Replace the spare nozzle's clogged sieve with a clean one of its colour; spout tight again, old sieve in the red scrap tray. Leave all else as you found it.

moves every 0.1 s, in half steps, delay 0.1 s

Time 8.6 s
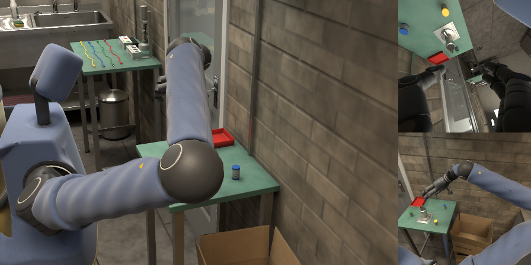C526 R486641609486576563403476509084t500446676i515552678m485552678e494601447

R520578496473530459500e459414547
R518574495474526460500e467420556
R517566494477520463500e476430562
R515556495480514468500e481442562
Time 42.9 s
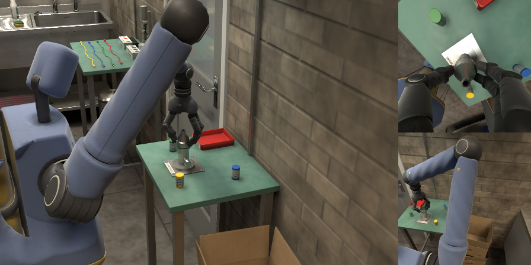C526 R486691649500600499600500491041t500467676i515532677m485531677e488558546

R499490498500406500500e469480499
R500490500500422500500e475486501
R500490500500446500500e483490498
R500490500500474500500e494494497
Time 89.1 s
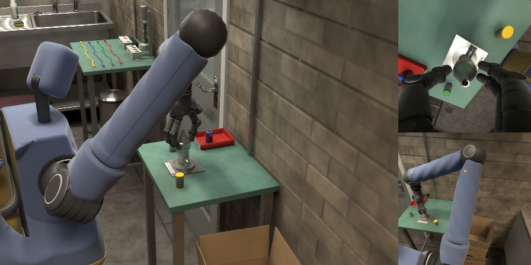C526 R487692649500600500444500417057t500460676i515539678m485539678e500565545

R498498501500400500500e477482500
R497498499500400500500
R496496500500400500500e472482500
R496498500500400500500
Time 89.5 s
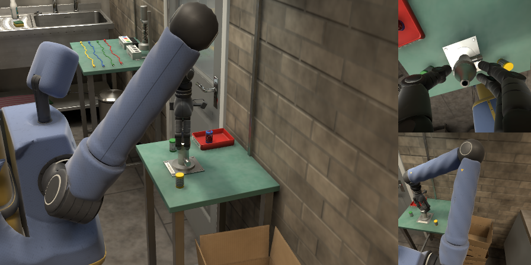C526 R487692649500600500516500401057t500460676i515539678m485539678e494561546

R497498502500400500500e473482502
R498498501500400500500
R497498499500402500500e472482503
R497500499501402502500
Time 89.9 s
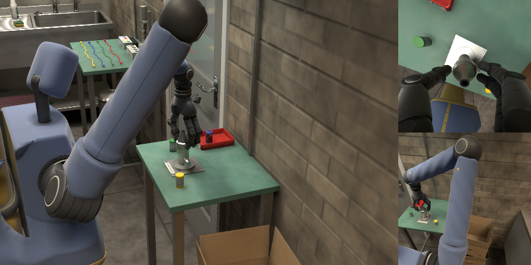C526 R487692649500600500579500438057t500460676i515539678m485539678e487557546

R496498500501400502500e471482506
R497498499500400500500
R497496499500400500500
R498498501500406500500e490496503
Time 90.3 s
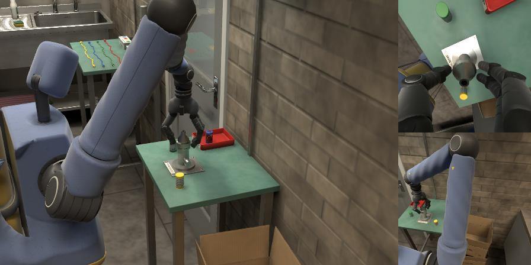C526 R487692649500600500600500508057t500460676i515539678m485539678e481553547

R498498501500420500500e510506501
R498498501500442500500
R497498499500472500500
R496498500
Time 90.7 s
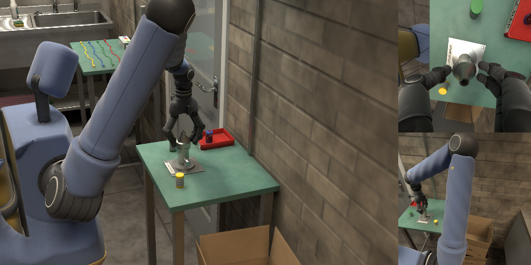C526 R487692649500600500587500549057t500460676i515539678m485539678e481553547

hold
hold
Rt500505500i500495500m500493500
R498498501500502500500m500490500
Ri500495500m500495500
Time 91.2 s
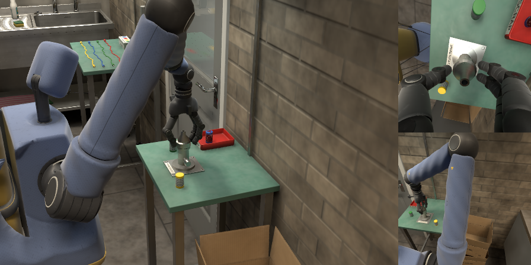C526 R487692649500600500587500549052t500462676i515537678m485536678e481553547

R496498500500504500500t500501500i500495500m500495500
R496498500499508498500i500499500m500501500
R498498501499516498500t500515496i500489497m500489497
R497498502500548500500t500531489i500477493m500477493
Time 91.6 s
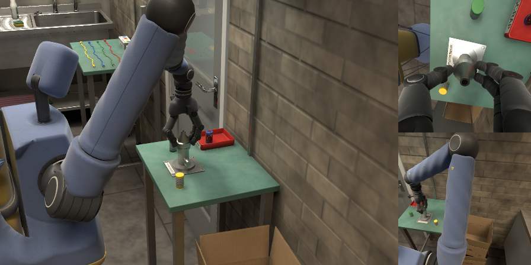C526 R487692649500600500589500545046t500464676i515533678m485532678e481554547

R497498502500580500500t500541482i500468488m500468488
R499498503500596500500
R498498504500598500500t500539483i500469489m500470489e532520495
R499498503500600500500t500538484i500471490m500471490
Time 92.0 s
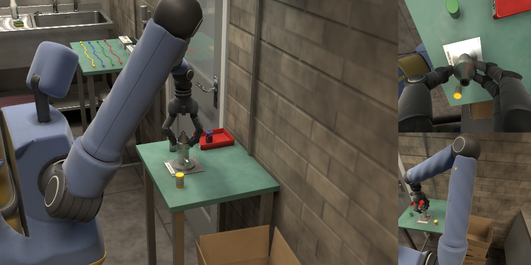C526 R487692649500600500600500498041t500466676i515531677m485529677e487557546

R499496503499600498500t500537484i500472490m500472490
R499498503499600498500t500536485e531520498
R499498503501600497500m500473490
R499496503502598499500i500472491e530520496
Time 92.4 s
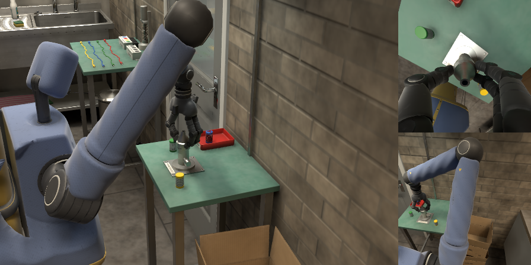C526 R487693649500600500565500424041t500466676i515531677m485529677e495562546

R501496502500600500500m500473491
R501498502499600498500
R501496502499600498500e525520499
R501496502501600497500t500535486i500473491
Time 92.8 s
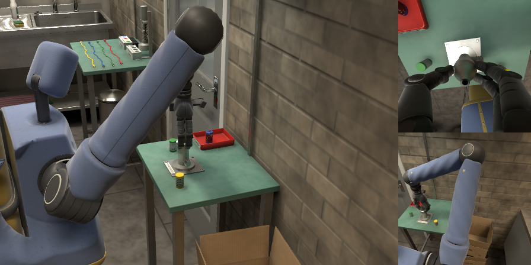C526 R487693649500600500497500400041t500467676i515531678m485529677e501566545

R500498500501600497500e526520496
R502498499500600500500t500534487m500474491
R502496499500598500500e525520499
R502496499499598498500
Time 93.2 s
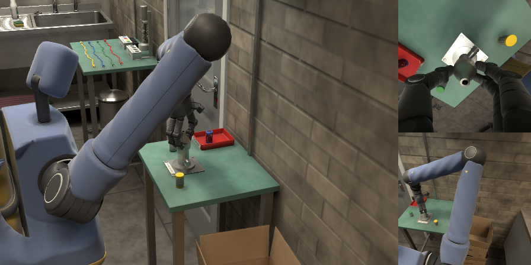C526 R487693649499600500430500428041t500467676i515531678m485530677e506571545

R499498498499600498500t500532487i500474491e522520501
R499498498499600498500
R499496498499600498500t500532488e521520500
R499496498499600498500
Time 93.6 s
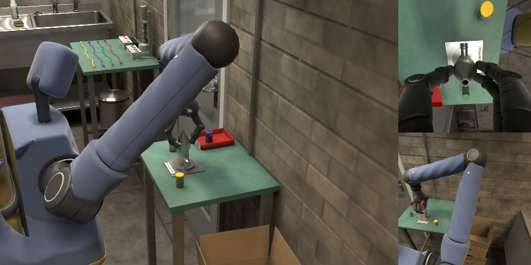C526 R487693649500600500400500494041t500467676i515531678m485529677e511575546

R498496497499600498500e519518501
R496496498499598498500
R496496498499598498500e518518503
R496496498499600498500
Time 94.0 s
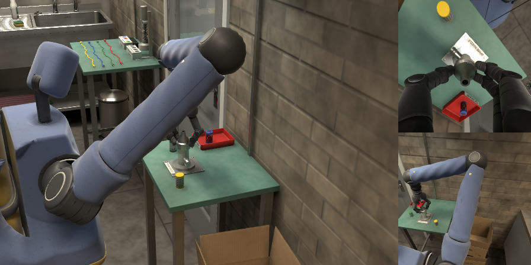C526 R487693649500600500422500563041t500467676i515531678m485529677e515579546

R496496498499600498500e518518503
R496496500500600500500
R496496500500598500500e515518503
R496496500499598498500
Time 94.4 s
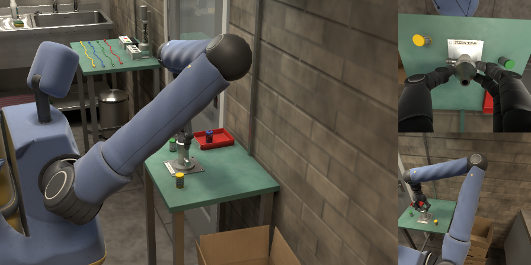C526 R487693649500600501486499599041t500467676i515531678m485529677e519583546

R496496500497590499500
R496496500498576501500e511514503
R496496500500550500500
hold
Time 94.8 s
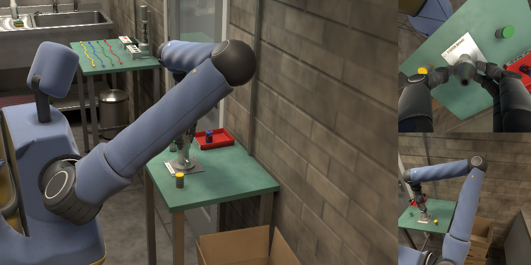C526 R487693649500600500545500589041t500467676i515531678m485529677e520586547

hold
Rt500530489i500476492m500476492
Rt500515496i500488497m500488497
Rt500499500i500500501m500500501
R497496502498496501500t500498500i500501500m500502500
R497498502498492501500t500498500i500502500m500503500
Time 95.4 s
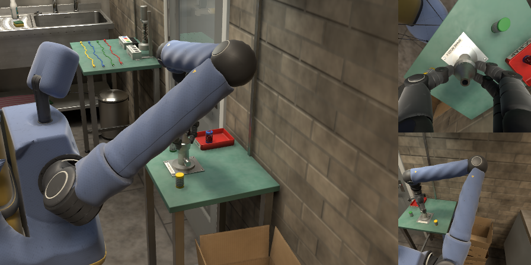C526 R487693649500600500549500587044t500465676i515533679m485531678e520586547

R496498500500482500500t500497499i500503499m500503499
R496498500500466500500t500495500i500505500m500507500
R498498501500438500500m500507500e494492497
R498498501500414500500t500498501m500505500
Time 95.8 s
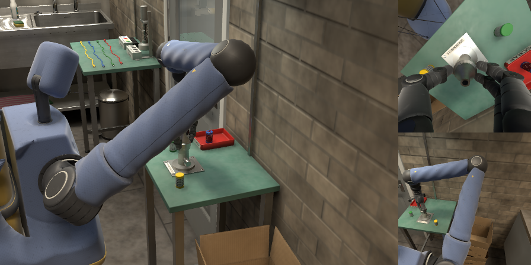C526 R487693649500600500531500595053t500461676i515537678m485536678e519584547

R498498501500404500500m500502500e485484495
R498498501500402500500i500501500
R498498501500402500500e486482496
R498498501500402500500
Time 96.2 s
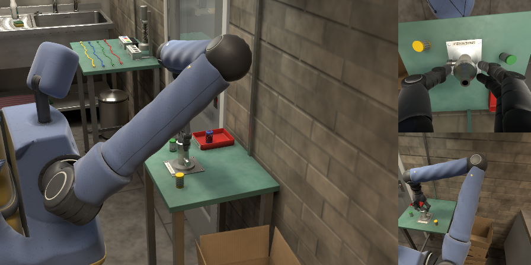C526 R487693649500600500461500592057t500459677i515538678m485539678e516580546

R498498501500402500500e485484497
R498498501500402500500
R498496501500402500500e482484497
R497498502500402500500
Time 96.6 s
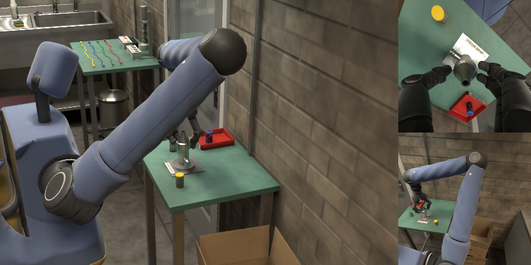C526 R487693649500600500409500542057t500460677i515539678m485539678e512577546

R497498502500402500500e483482498
R497498502500402500500
R498498501500402500500e480482498
R498498501500414500500
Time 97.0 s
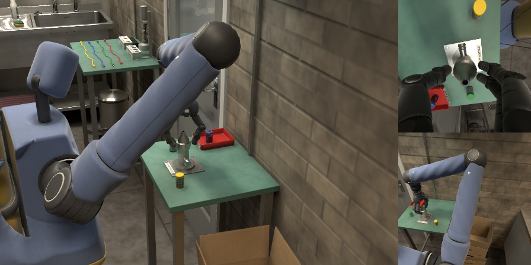C526 R487693649500600500405500470057t500460677i515539678m485539678e508572546

R498496501500428500500
R498498501500454500500
hold
hold
